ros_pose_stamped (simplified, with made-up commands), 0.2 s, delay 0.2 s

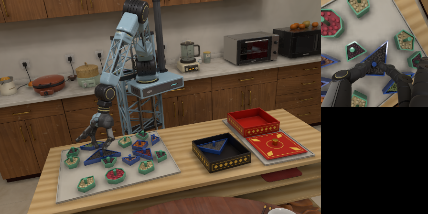R 460 -533 83, 9 -30 -95, -81 -57 10, 21, tips 0 -23 176, 30 122 160, 0 21 178, -30 124 157. Base. Camera 1674 -870 782, -79 47 -39, 54 84 -9
pose: {position: {x: 0.4599, y: -0.5325, z: 0.0827}, orientation: {x: 0.880, y: -0.448, z: 0.109, w: 0.115}}
gripper: {position: 0.0205}
thumb: {thumb_x: 0.0000, thumb_y: -0.0230, thumb_z: 0.1758}
index: {index_x: 0.0303, index_y: 0.1218, index_z: 0.1596}
middle: {middle_x: 0.0000, middle_y: 0.0208, middle_z: 0.1777}
ring: {ring_x: -0.0303, ring_y: 0.1244, ring_z: 0.1570}
base: {forward: 0.0000, left: 0.0000, turn_left: 0.000}

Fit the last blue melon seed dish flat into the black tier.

pose: {position: {x: 0.4570, y: -0.5329, z: 0.0631}, orientation: {x: 0.878, y: -0.452, z: 0.109, w: 0.115}}
gripper: {position: 0.0206}
thumb: {thumb_x: 0.0000, thumb_y: -0.0227, thumb_z: 0.1758}
index: {index_x: 0.0303, index_y: 0.1258, index_z: 0.1556}
middle: {middle_x: 0.0000, middle_y: 0.0210, middle_z: 0.1777}
ring: {ring_x: -0.0303, ring_y: 0.1244, ring_z: 0.1569}
